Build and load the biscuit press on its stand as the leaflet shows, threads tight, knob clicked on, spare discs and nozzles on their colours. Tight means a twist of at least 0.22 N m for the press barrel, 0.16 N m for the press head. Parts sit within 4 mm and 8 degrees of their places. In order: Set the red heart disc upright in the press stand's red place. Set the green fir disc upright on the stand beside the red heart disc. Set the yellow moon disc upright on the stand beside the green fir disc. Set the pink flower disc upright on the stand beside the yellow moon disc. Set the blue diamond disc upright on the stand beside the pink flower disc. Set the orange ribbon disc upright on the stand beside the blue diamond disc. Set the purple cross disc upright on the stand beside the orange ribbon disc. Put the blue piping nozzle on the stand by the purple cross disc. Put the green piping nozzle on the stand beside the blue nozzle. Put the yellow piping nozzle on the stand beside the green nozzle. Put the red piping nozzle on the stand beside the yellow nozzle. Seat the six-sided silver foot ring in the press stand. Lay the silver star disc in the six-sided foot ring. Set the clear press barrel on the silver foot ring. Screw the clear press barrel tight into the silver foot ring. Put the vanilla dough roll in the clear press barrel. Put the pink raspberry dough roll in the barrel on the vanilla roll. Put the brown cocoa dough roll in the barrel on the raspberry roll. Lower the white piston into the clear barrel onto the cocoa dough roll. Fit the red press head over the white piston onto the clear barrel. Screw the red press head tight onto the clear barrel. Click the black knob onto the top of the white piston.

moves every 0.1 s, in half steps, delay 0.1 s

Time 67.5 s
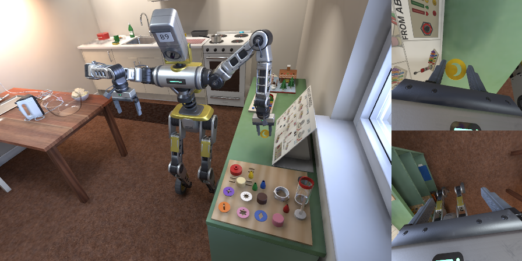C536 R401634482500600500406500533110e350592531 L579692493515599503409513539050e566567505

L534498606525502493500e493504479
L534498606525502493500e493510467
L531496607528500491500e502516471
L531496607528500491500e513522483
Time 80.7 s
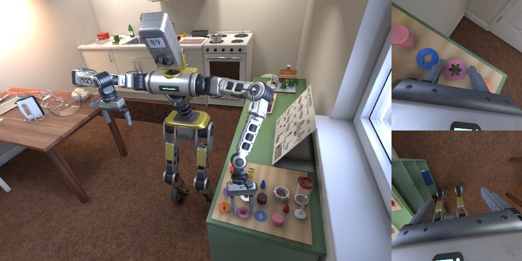C536 R394634461500600500406500533110e342593510 L529703376501582443400501498060e555605449

L500500500
L500500500500500500497
hold
L500500500500500500497
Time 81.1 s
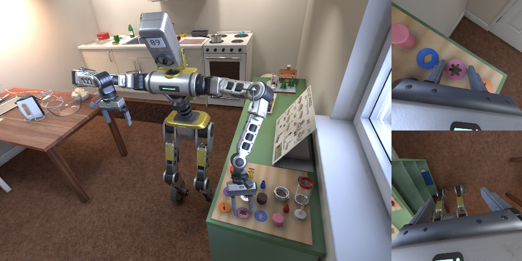C536 R394634461500600500406500533110e342593510 L529702377501582443400501498054e555605449

hold
L500500500500500500497
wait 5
L500494500
L501488502
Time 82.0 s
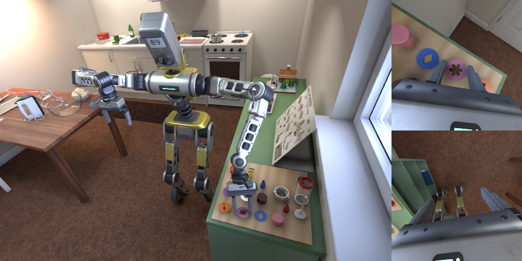C536 R394634461500600500406500533110e342593510 L529702376501582443400501498050e555605449

L507476512502502499500
L514468525503502497500
L525466545506502495500
L534472562508502494500
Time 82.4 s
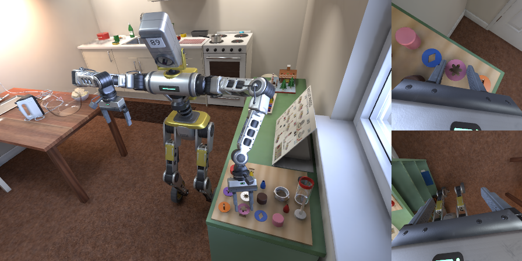C536 R394634461500600500406500533110e342593510 L530697379502582443400502500050e558601452

L536476569509504492500
L534480568509504492500
L527486551508502494500
L517492534
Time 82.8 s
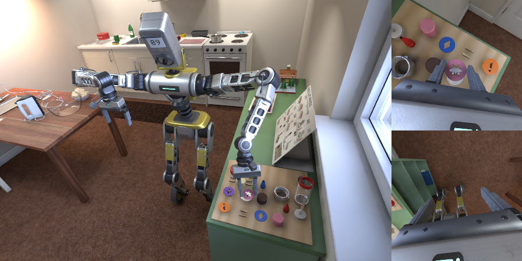C536 R394634461500600500406500533110e342593510 L537692393504585448400506502050e567596464

L508498517502500499500
L503500505
hold
hold
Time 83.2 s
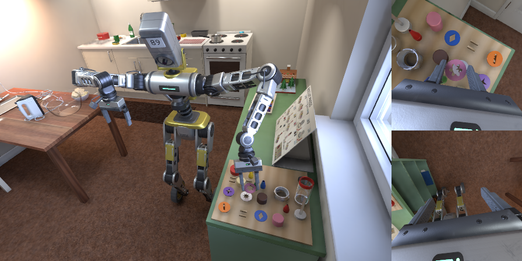C536 R394634461500600500406500533110e342593510 L540691398505586450400508503050e568594467

hold
hold
L501498498
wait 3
B496500500
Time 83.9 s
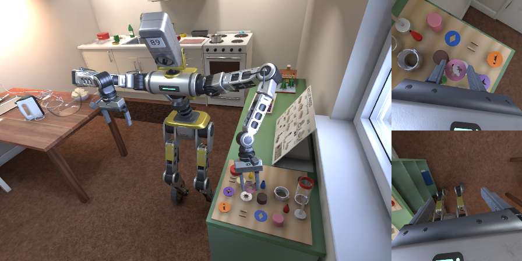C536 R394634461500600500406500533110e342593510 L540691397505586450400508503050e568594467

B485500500
B469500500
B455500501
B446500501
